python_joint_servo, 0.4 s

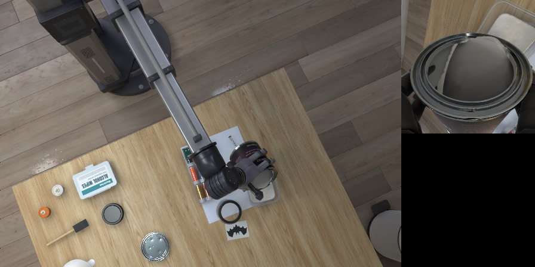R joints 85 186 206 33 -86 73, 260 -873 865, 54 -2 -84, -79 -37 -50, 94, tips 18 -52 147, 18 58 148, -18 60 147, -18 -54 147. Torso joints 742. Camera 75 -877 2164, 5 14 -99, 91 -41 -1
arm.servo_j([1.483, 0.186, 0.206, 0.569, -1.507, 1.270])
arm.gripper.move(0.094)
arm.move_thumb(0.018, -0.052, 0.147)
arm.move_index(0.018, 0.058, 0.148)
arm.move_middle(-0.018, 0.060, 0.147)
arm.move_ring(-0.018, -0.054, 0.147)
torso.move(0.742)

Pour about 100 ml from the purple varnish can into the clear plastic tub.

arm.servo_j([1.483, 0.186, 0.206, 0.570, -1.510, 1.271])
arm.gripper.move(0.079)
arm.move_thumb(0.018, -0.025, 0.145)
arm.move_index(0.017, 0.019, 0.147)
arm.move_middle(-0.019, 0.013, 0.143)
arm.move_ring(-0.019, -0.006, 0.140)
